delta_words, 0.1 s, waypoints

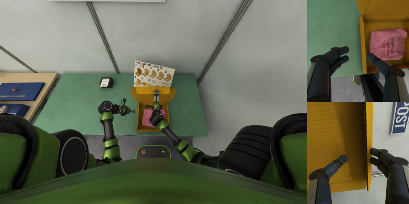R 24 691 445, 1 -9 100, 0 -100 -9, 50, tips 0 -33 145, 12 34 147, -12 34 147. L -197 782 332, 14 93 34, 98 -8 -17, 39, tips 0 29 145, 12 -28 147, -12 -27 147. Base. Head 0 62. Camera 993, 0 88 47, 100 0 0

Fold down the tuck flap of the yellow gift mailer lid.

R right 1 down 9 away 6 tipnear 2 close 16t500500500i500490498m500489498 L away 1 tipaway 0t500500500i500500500m500500500 B500500500 E503500
